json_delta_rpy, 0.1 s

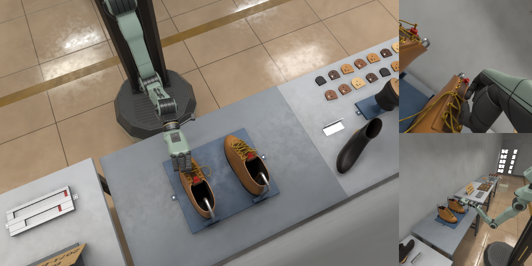R 770 105 142, 71 -4 -70, 70 8 71, 1, tips 22 42 129, 24 72 131, 8 53 88, -14 48 80. Camera 1082 100 1236, -38 8 -92, 23 97 -2

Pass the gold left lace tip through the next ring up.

{"arm": {"position": {"x": -2.9, "y": -2.4, "z": 3.5}, "rotation": {"roll": 1.6, "pitch": 0.4, "yaw": 1.4}, "grip": 0.02, "middle": {"middle_x": 0.3, "middle_y": -1.0, "middle_z": 0.6}}}
